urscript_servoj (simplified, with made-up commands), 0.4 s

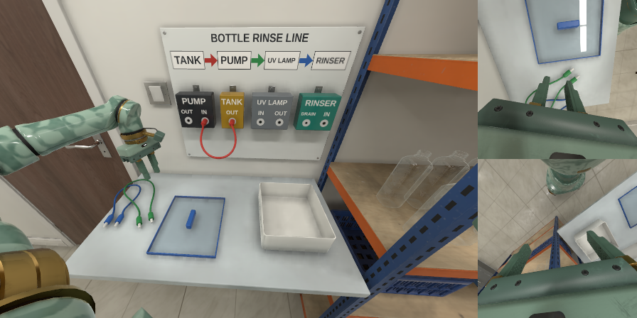R joints 138 42 -82 115 -96 135 -148, 309 -161 1274, 0 0 -100, 0 100 0, 110. L joints 135 89 -125 96 -119 114 -115, 385 519 1031, -2 -13 -99, -100 -9 3, 30. Torso joints 335. Base. Head 29 34. Camera 145 43 1389, 72 39 -57, 48 -88 0
right: servoj([2.4031, 0.7255, -1.4273, 2.0102, -1.6731, 2.3501, -2.5760])
right: rq_move(0)
left: servoj([2.3595, 1.5448, -2.1785, 1.6771, -2.0774, 1.9948, -2.0005])
left: rq_move(185)
set_torso([0.335])
set_base([0.000, 0.000, 0.0000])
set_head([0.4995, 0.6014])

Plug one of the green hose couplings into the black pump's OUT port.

left: servoj([2.1610, 1.5420, -2.2740, 1.4866, -1.8624, 1.8208, -2.6296])
set_base([0.000, 0.000, 0.0002])
set_head([0.4975, 0.6011])
